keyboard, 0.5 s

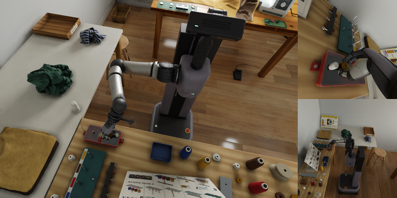R -154 896 352, 1 100 1, -68 1 -73, 22, tips 15 23 104, 21 57 105, 5 58 104, -8 35 47. Base. Camera 1728, 5 83 55, 100 -6 0

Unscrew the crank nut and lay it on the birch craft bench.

> r1 q11 x18 thumb 0 16 -5 index -2 -7 -1 middle 0 -7 -2 ring 0 -1 5
